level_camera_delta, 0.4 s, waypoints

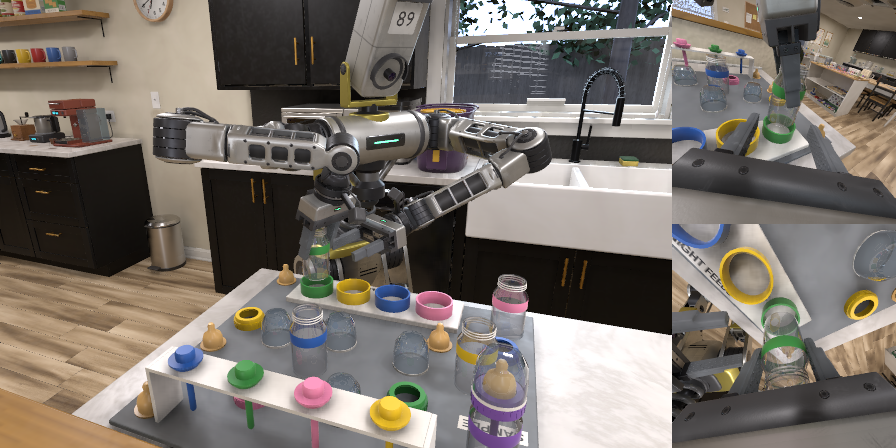R -46 332 813, -26 94 23, -67 0 -75, 55. L 16 355 857, -81 17 -56, -56 0 83, 68. Base. Camera 450, -1 33 94, 100 2 0

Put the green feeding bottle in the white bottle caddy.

R501534500500500499511 L500500500500500500500 B500500501
